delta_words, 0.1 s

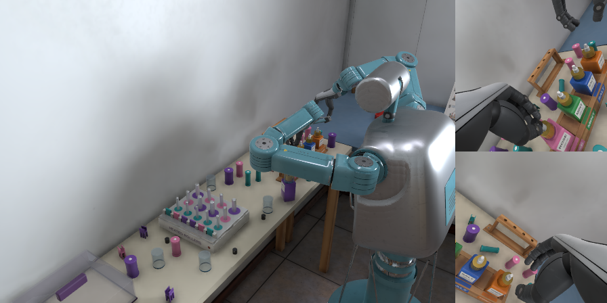R 393 786 1639, 0 100 0, -68 0 73, 36, tips 15 21 124, 24 73 126, 6 72 125. L 241 827 1461, -2 100 4, 50 5 -86, 6, tips 15 -36 124, 24 -57 125, 6 -57 125. Base. Camera 1784, -1 50 86, 100 2 0

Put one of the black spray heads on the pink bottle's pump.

R right 0 tipaway 0 open 1t500500500i500500500m500500500 L down 8 close 6t502479491i497511495m499510495
